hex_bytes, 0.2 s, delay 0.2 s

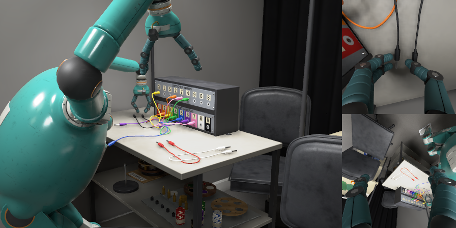R -3 98 959, 16 94 31, -96 7 27, 126, tips 0 -75 146, 12 74 147, -12 74 147. L -168 447 1991, -1 100 4, -98 0 -20, 26, tips 0 22 146, 12 -21 147, -12 -21 147. Base. Camera 490, 0 23 97, 100 0 0

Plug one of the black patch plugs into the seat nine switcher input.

80080080080080080000080080080080080080080080080084C7DE87C8047FE876CB1800800800800800800800800800800800800
